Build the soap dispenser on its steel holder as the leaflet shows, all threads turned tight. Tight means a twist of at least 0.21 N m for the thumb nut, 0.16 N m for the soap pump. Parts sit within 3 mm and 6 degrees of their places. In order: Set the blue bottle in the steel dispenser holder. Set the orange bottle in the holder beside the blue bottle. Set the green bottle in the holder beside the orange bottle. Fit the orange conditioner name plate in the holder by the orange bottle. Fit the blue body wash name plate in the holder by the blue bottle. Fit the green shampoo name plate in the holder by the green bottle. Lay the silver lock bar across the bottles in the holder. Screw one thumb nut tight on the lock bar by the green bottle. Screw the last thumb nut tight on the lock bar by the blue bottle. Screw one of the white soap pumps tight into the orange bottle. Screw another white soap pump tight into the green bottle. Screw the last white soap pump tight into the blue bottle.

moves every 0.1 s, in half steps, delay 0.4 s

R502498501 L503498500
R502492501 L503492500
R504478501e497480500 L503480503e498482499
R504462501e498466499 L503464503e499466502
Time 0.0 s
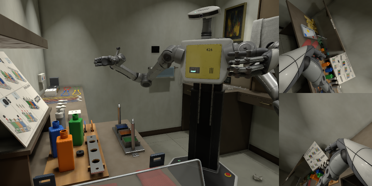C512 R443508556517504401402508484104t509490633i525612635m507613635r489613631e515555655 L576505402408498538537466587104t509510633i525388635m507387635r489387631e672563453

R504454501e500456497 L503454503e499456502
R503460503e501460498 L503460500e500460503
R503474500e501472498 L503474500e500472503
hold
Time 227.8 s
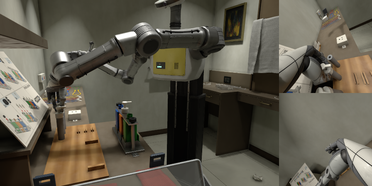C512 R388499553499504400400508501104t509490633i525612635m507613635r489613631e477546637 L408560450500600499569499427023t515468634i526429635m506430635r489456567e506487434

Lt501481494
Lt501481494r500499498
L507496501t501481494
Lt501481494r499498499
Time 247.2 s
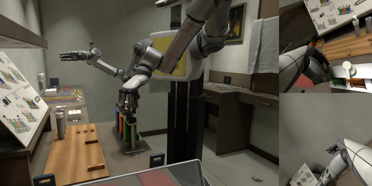C512 R388499552499504400400508501104t509490633i525612635m507613635r489613631e477546637 L489556422500600500569500573026t515470634i526428636m507428636r489456571e562450397

L503498500500596500500t503466485i497517494r500500497e588522469
L506498499502606501500t503467486i497516495m499517493r500500497
L504500501502608501500t503470488i497515496r500500497
L504500501502610501500t502473490i498514496m500515494r500499497
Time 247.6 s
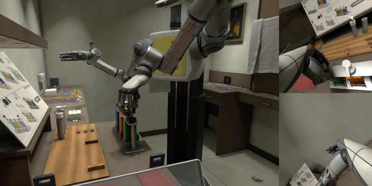C512 R388499553499504400400508501104t509490633i525612635m507613635r489613631e477546637 L489556422500600500576500565021t516467633i526430635m507429635r489456568e563450396

L502498501502608501500t502475491i498513496m500514494r500499497
L502500501503608500500t501477492i499512496m500513495r500499497e453480516
L504498501501608498500t501479493i499510497m500512496r500499498
L503498503501608498500t501479493i499509497m500510496r500499499e438524506
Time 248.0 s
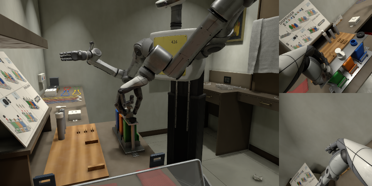C512 R389499552499504400400508501104t509490633i525612635m507613635r489613631e477546637 L490556422500600499600500495021t516467633i525430635m506429635r489456564e578452392

L502498504501608498500t500481494i498509498r500498499e447558492
L506500499501608498500t500480494i498507498m500509496e443566494
L506500499500608497500t500479493
L504500501500608497500t500479494i499509498m500511496
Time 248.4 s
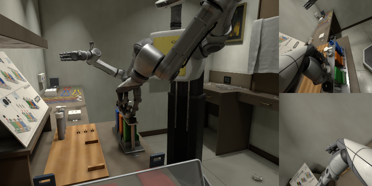C512 R388499553499504400400508501104t509490633i525612635m507613635r489613631e477546637 L489556421499600500561500421022t515469634i526431635m506430635r489455561e568449395

L503500503500608497500t500478493i499511497m500512495
L503500503501606498500t500476492m500513495
L504500501500606500500t500477492i499509497m500511495
L504500501498608499500t500478492e422496550
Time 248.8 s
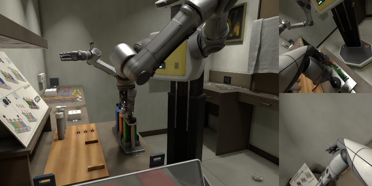C512 R388499553499504400400508501104t509490633i525612635m507613635r489613631e477546637 L489556421499600500488500401022t516468634i525430635m506429635r489453560e554459396

L506500502498608499500t500479493m500510496
L504500501498608499500t500478493i498507498
L504500501498608499500t500476492i498508498
L503500503498606499500t500475492m500510496e462466546
